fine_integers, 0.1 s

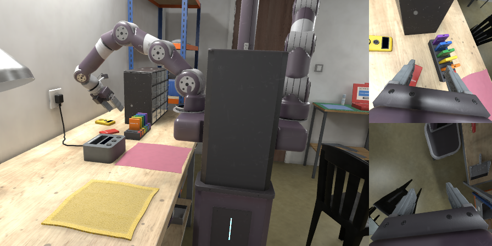R 299 -250 281, -9 1 -100, 13 99 0, 76. L 218 579 286, 52 -40 -75, -43 -89 18, 76. Base. Camera -919 48 562, 95 15 -27, 17 -98 4
29947,-25044,28143,-2010,-30433,-103,7597,21846,57939,28557,26290,-5144,8941,7585,0,0,0

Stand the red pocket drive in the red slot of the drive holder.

29942,-25027,28148,-2010,-30432,-78,7597,20307,61738,25718,26045,-7058,9903,7585,2,-8,0
